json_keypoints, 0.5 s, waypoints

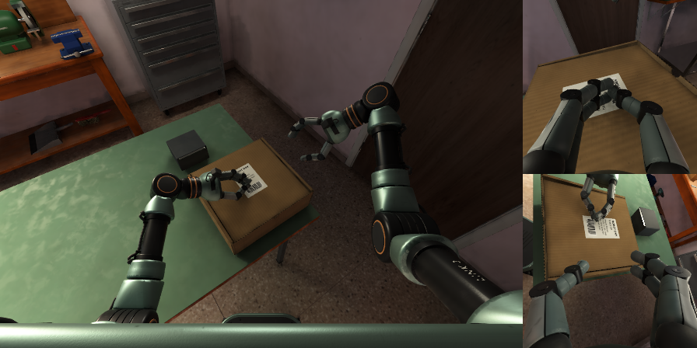R 594 -112 221, 0 74 -67, 81 39 43, 59, tips 0 -39 145, 12 37 147, -12 38 147. L 523 50 123, 34 -85 -41, -94 -30 -16, 0, tips 0 6 145, 12 -3 147, -12 -4 146. Base. Head 0 54. Camera 126 0 733, 58 0 -81, 0 -100 0
{"right": {"points": [593.7, -201.5, 301.0, 561.6, -127.8, 203.5, 626.1, -96.9, 238.0], "thumb": [0.0, -39.1, 145.3], "index": [11.5, 37.3, 146.9], "middle": [-11.5, 37.6, 146.7]}, "left": {"points": [482.4, 152.0, 171.3, 513.9, 47.2, 121.0, 532.7, 53.2, 124.2], "thumb": [0.0, 5.7, 144.9], "index": [11.5, -3.0, 146.5], "middle": [-11.5, -3.7, 146.1]}, "base": [0.0, 0.0, 0.000], "head": [0.001, 0.949]}

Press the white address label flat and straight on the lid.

{"right": {"points": [594.9, -201.5, 300.6, 562.4, -128.2, 202.9, 626.9, -96.6, 237.6], "thumb": [0.0, -39.3, 145.3], "index": [11.5, 37.6, 146.9], "middle": [-11.5, 38.0, 146.7]}, "left": {"points": [481.9, 152.5, 159.9, 513.4, 47.5, 110.3, 532.2, 53.5, 113.5], "thumb": [0.0, 2.9, 143.8], "index": [11.5, -0.7, 145.4], "middle": [-11.5, -2.6, 145.7]}, "base": [0.1, 0.1, 0.000]}
